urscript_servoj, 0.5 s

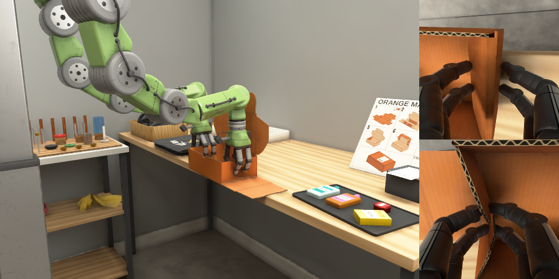R joints -13 14 32 50 142 115 67, 567 -82 854, 4 1 -100, 3 100 1, 0, tips 18 -7 146, 18 6 141, -18 6 144, -18 -6 145. L joints -2 11 34 52 54 -120 -48, 557 122 861, -1 -22 -97, 5 97 -22, 37, tips 19 22 147, 18 -31 147, -18 -30 147, -18 23 147. Torso joints 775. Base. Camera -162 -1004 1211, 54 82 -21, 83 -55 -1
servoj([-0.2336, 0.2403, 0.5619, 0.8745, 2.4716, 2.0111, 1.1638]) # right
rq_move(255) # right
set_thumb([0.018, -0.007, 0.146]) # right
set_index([0.018, 0.006, 0.141]) # right
set_middle([-0.018, 0.006, 0.144]) # right
set_ring([-0.018, -0.006, 0.145]) # right
servoj([-0.0404, 0.1884, 0.5917, 0.9163, 0.9396, -2.0929, -0.8431]) # left
rq_move(181) # left
set_thumb([0.019, 0.022, 0.147]) # left
set_index([0.018, -0.031, 0.147]) # left
set_middle([-0.018, -0.030, 0.147]) # left
set_ring([-0.018, 0.023, 0.147]) # left
set_torso([0.775])
set_base([0.000, 0.000, 0.0000])

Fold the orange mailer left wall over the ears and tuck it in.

servoj([-0.2307, 0.2728, 0.5088, 0.8324, 2.5049, 1.9663, 1.1793]) # right
set_thumb([0.018, 0.020, 0.129]) # right
set_index([0.018, -0.019, 0.127]) # right
set_middle([-0.018, -0.030, 0.120]) # right
set_ring([-0.018, 0.031, 0.120]) # right
servoj([-0.0624, 0.1778, 0.6054, 0.9244, 0.8951, -2.1184, -0.8096]) # left
rq_move(231) # left
set_thumb([0.018, 0.007, 0.142]) # left
set_index([0.018, -0.012, 0.142]) # left
set_middle([-0.018, -0.012, 0.142]) # left
set_ring([-0.018, 0.002, 0.140]) # left
set_torso([0.774])
set_base([0.000, 0.000, -0.0003])
